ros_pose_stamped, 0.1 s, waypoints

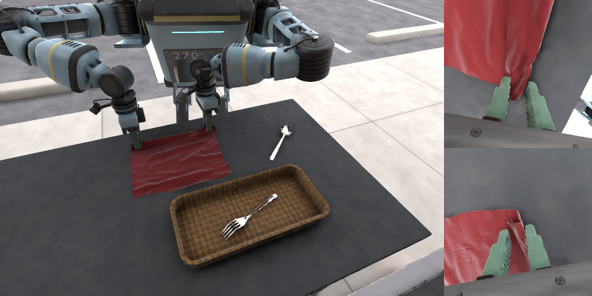R 424 -218 33, 13 3 -99, -96 -25 -13, 21. L 350 17 31, 14 4 -99, -96 -25 -15, 21. Base. Camera 969 -2 552, -69 8 -72, 9 100 2
right_pose: {position: {x: 0.4237, y: -0.2185, z: 0.0327}, orientation: {x: -0.789, y: 0.611, z: -0.040, w: 0.051}}
right_gripper: {position: 0.0209}
left_pose: {position: {x: 0.3503, y: 0.0171, z: 0.0307}, orientation: {x: -0.788, y: 0.611, z: -0.045, w: 0.058}}
left_gripper: {position: 0.0210}
base: {forward: 0.0000, left: 0.0000, turn_left: 0.000}

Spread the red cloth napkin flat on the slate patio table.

right_pose: {position: {x: 0.4346, y: -0.2095, z: 0.0627}, orientation: {x: -0.789, y: 0.611, z: -0.041, w: 0.052}}
right_gripper: {position: 0.0259}
left_pose: {position: {x: 0.3603, y: 0.0162, z: 0.0507}, orientation: {x: -0.788, y: 0.611, z: -0.045, w: 0.058}}
left_gripper: {position: 0.0250}
base: {forward: 0.0002, left: 0.0000, turn_left: 0.000}
